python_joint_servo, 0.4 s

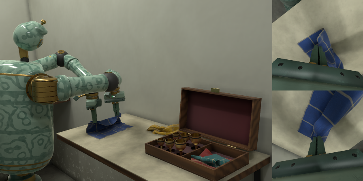R joints 96 -1 -94 60 117 -101 43, 571 27 77, 4 -1 -100, -76 65 -4, 2. L joints 114 11 -114 106 119 -79 72, 421 13 79, 1 1 -100, 66 75 1, 2. Torso joints 262. Base. Camera -373 -1504 586, 57 80 -21, 80 -59 -8
right.servo_j([1.680, -0.015, -1.633, 1.050, 2.036, -1.771, 0.755])
right.gripper.move(0.002)
left.servo_j([1.992, 0.197, -1.989, 1.854, 2.082, -1.374, 1.258])
left.gripper.move(0.002)
torso.move(0.262)
base.move(0.000, 0.000, 0.000)

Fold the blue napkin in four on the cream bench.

right.servo_j([1.654, -0.005, -1.627, 1.019, 2.029, -1.771, 0.687])
right.gripper.move(0.005)
left.servo_j([1.961, 0.142, -1.997, 1.791, 2.067, -1.360, 1.282])
left.gripper.move(0.000)
